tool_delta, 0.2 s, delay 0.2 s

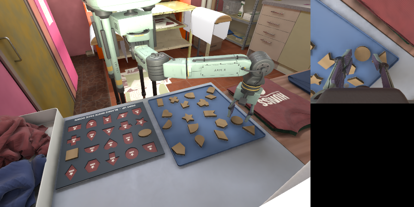R 344 514 504, 0 100 0, 78 0 -62, 56. Base. Camera 558, -3 65 76, 100 5 0

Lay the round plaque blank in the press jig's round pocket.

R499501516500500500500 B500500500
